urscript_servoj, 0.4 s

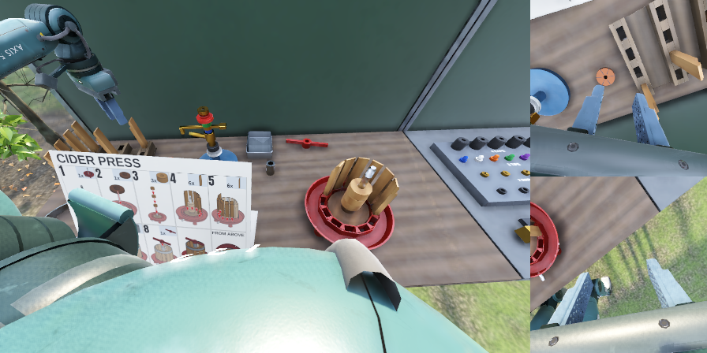R joints 136 93 -108 127 -83 102 34, 338 -391 312, 27 0 -96, 0 -100 0, 66. L joints 116 85 -111 79 -89 96 -17, 386 591 225, -1 0 -100, 18 98 0, 36. Torso joints 393. Base. Head 22 50. Camera 100 28 536, 59 24 -77, 37 -93 0
servoj([2.3792, 1.6317, -1.8790, 2.2110, -1.4571, 1.7728, 0.5980]) # right
rq_move(101) # right
servoj([2.0299, 1.4824, -1.9333, 1.3710, -1.5533, 1.6806, -0.3024]) # left
rq_move(172) # left
set_torso([0.393])
set_base([0.000, 0.000, 0.0000])
set_head([0.3795, 0.8797])

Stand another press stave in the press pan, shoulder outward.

servoj([2.3801, 1.6306, -1.8781, 2.2105, -1.4561, 1.7744, 0.5986]) # right
servoj([2.0534, 1.3813, -2.1340, 0.8981, -1.4582, 1.5602, -0.1300]) # left
set_base([0.000, 0.000, 0.0001])
set_head([0.3785, 0.8782])
